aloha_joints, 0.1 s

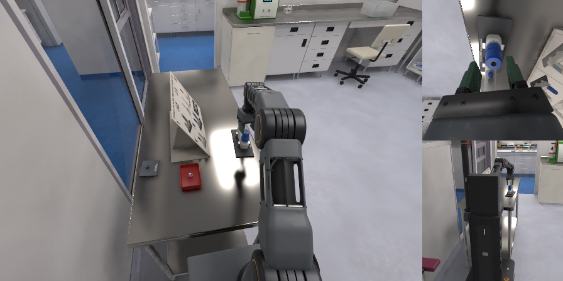R joints 12 49 63 0 68 159, 633 -123 149, 0 0 -100, -16 99 0, 48. Torso joints 565. Base. Head -10 45. Camera 20 152 720, 70 -12 -71, -17 -99 0
[0.211, 0.860, 1.099, -0.002, 1.181, 2.775, 0.51, 0.565, 0.000, 0.000, 0.000, -0.173, 0.786]

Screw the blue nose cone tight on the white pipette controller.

[0.211, 0.823, 1.047, -0.002, 1.272, 2.774, 0.51, 0.565, 0.000, 0.000, 0.000, -0.174, 0.786]
